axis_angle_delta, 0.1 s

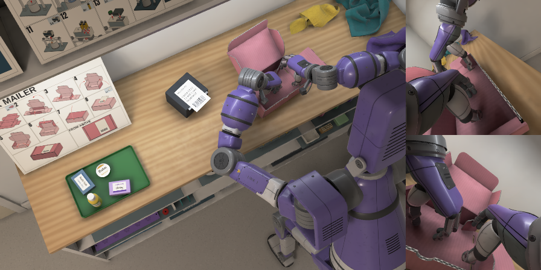R 557 -82 50, 17 1 -98, 98 4 17, 64, tips 15 7 124, 21 86 126, 4 87 125, -12 87 121. L 536 16 17, 0 1 -100, -13 99 1, 38, tips 15 -21 124, 23 -75 125, 7 -73 125, -10 -40 66. Base. Camera 42 575 1367, 32 -18 -93, -46 -89 1

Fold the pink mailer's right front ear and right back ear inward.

right position: -1.1 0.1 -0.1; rotation: -0.02 1.00 -0.01 6.4; gripper: 6.4; thumb: 0.0 0.0 0.0; index: 0.0 0.0 -0.1; middle: 0.0 0.0 0.0; ring: 0.0 0.0 0.0
left position: -0.3 0.4 -1.2; rotation: 0.91 0.39 -0.17 1.6; gripper: 3.2; thumb: 0.0 -0.6 -0.1; index: 0.0 0.3 0.0; middle: 0.0 0.2 0.0; ring: 0.0 0.0 -0.2
base: 0.0 0.0 0.0
